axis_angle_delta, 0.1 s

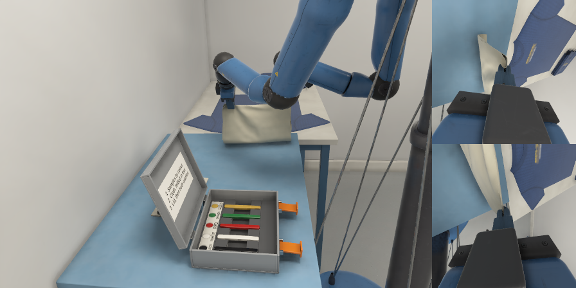R 408 -206 176, 25 -48 -84, 39 -75 54, 3. L 590 -110 177, 25 -47 -85, 39 -75 53, 3. Base. Camera -147 932 579, 57 -72 -41, -80 -60 -7

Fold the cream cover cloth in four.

right position: -1.4 2.7 -2.7; rotation: 0.95 0.31 0.00 1.4; gripper: 0.6
left position: -1.4 2.6 -2.7; rotation: 0.80 0.60 0.00 1.1; gripper: 0.6
base: 0.0 0.0 0.0
